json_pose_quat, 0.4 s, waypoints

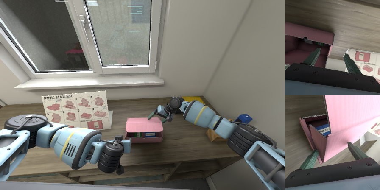R 529 -74 117, -2 56 -83, -4 83 56, 95. L 368 124 142, 63 3 -78, -5 100 0, 77. Base. Camera 117 3 679, 78 3 -63, 3 -100 0
{"right": {"position": [0.529, -0.074, 0.117], "rotation": [0.005, 0.021, -0.956, -0.293], "gripper": 0.095}, "left": {"position": [0.368, 0.124, 0.142], "rotation": [0.334, -0.023, 0.942, 0.008], "gripper": 0.077}, "base": [0.000, 0.000, 0.000]}

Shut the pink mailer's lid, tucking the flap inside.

{"right": {"position": [0.528, -0.072, 0.105], "rotation": [0.004, 0.026, -0.965, -0.263], "gripper": 0.097}, "left": {"position": [0.344, 0.098, 0.147], "rotation": [0.189, -0.024, 0.982, 0.005], "gripper": 0.106}}
